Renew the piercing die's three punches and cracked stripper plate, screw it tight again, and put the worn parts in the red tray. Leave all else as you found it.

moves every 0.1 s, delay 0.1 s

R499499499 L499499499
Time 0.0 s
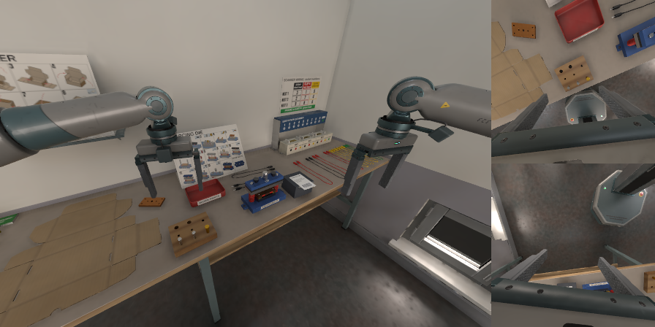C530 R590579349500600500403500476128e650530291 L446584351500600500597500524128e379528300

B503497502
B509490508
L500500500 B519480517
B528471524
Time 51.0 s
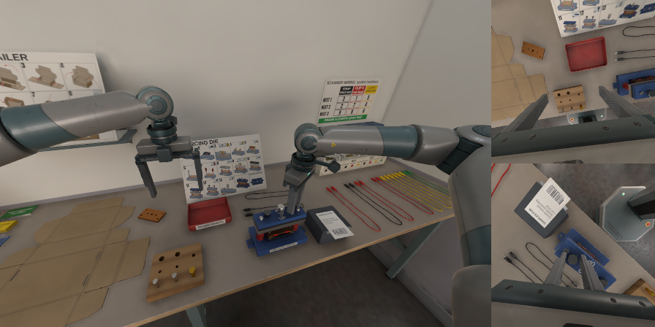C530 R542608357500600500424500435034e622536328 L446584351500600500597500524128e379528300

R499499499500572500500
R499499499500574500500e496493501
R500499499500575500500
R499498499500576500500e498493500
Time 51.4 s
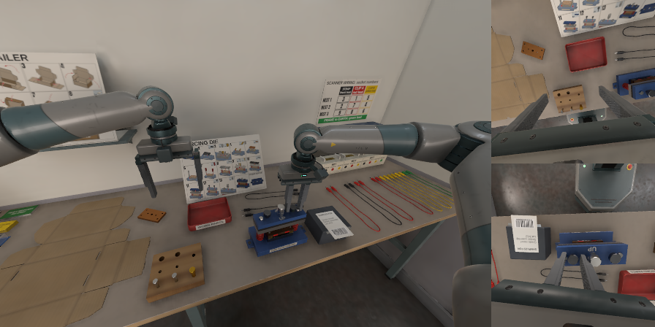C530 R542608357500600500400500509034e622534328 L446584351500600500597500524128e379528300

R499499499500576500500
R499499499500576500500e498492500
R499499499500575500500
R500499499500575500500
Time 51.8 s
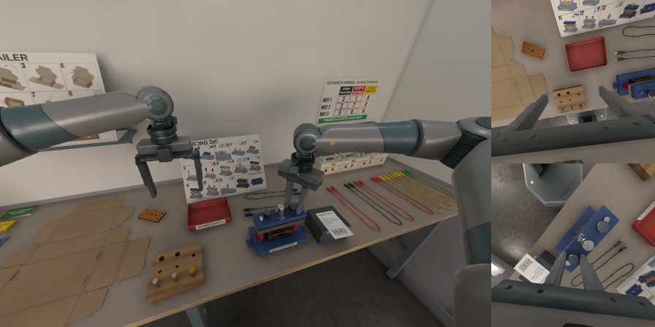C530 R542608357500600500441500580034e621532328 L446584351500600500597500524128e379528300

R500499499500575500500e497493500
R500499499501576500500
R499498499501576500500
R499498498501575500500e497493500
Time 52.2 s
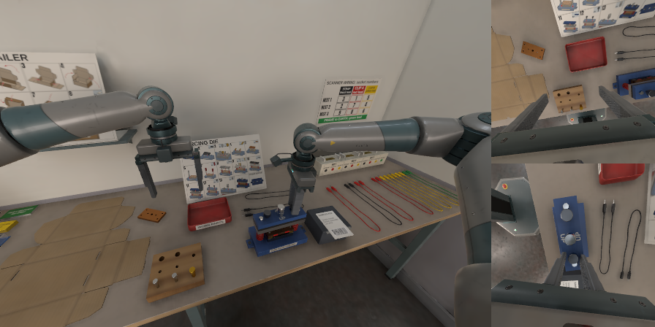C530 R542608357500600500520500598034e621530327 L446584351500600500597500524128e379528300

R499499498500575500500e496491500
R500499498500575501500
R500499499500576501500e497492499
R500499499500576500500
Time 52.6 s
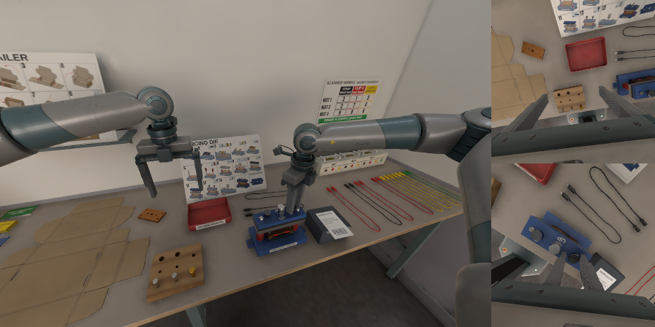C530 R542608357500600500586500551034e621527326 L446584351500600500597500524128e379528300

R499499499500575500500e495490500
R499499499500575500500
R499499499500575500500
R500498499500576500500e495489499
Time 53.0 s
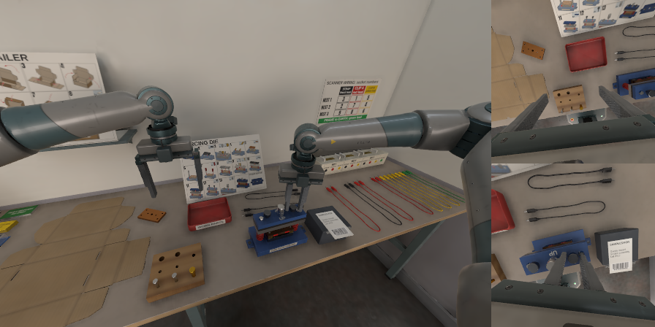C530 R542608357499600500596500471034e620525326 L446584351500600500597500524128e379528300

R500499499500576499500
R500499498500575499500
R499499499500571499500
R499499499500552500500
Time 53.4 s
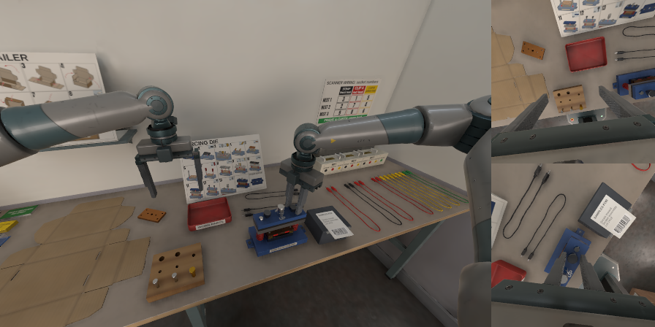C530 R542608357500600500535500407034e619521325 L446584351500600500597500524128e379528300

R500499499500526500465
R500499499500489500500e499500501
R500498499501458500500
R499498499501438500500
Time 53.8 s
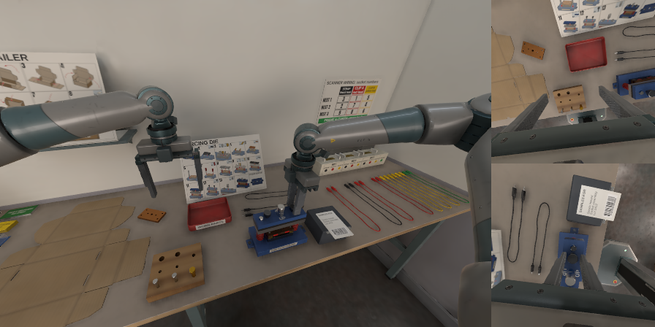C530 R542608357500600500538500408034e619521325 L446584351500600500597500524128e379528300

R499499498500429500500e502509503
R499499498500426500500
R500499498500425500500
R500499498500425500500e501510503
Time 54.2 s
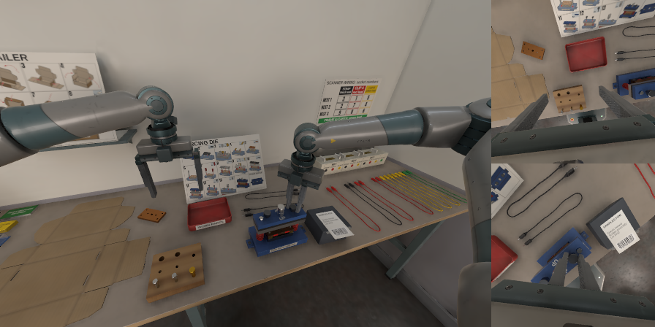C530 R542608357500600500593500463024e620524326 L446584351500600500597500524128e379528300

R500499498500425500500
R499499498500425500500
R499499498500424500500e499509504
R499499498500424500500
